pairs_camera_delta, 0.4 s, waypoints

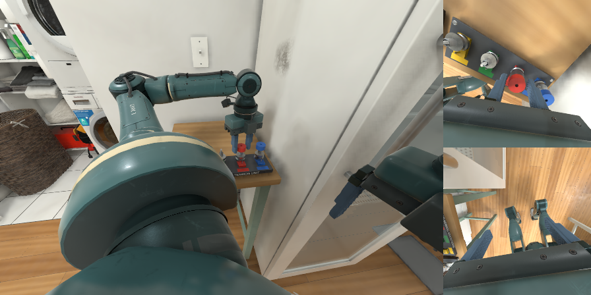R 205 128 182, 0 81 59, 43 53 -73, 110. L 68 -1 509, 0 81 59, 90 -25 35, 42. Base. Head 65 36. Camera 378, 0 -81 -59

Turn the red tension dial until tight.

L: position x=+0 y=+0 z=+0 grip=-13 | base forward=+0 left=+0 turn_left=+0.0 | head pan=-0.1 tilt=+0.0
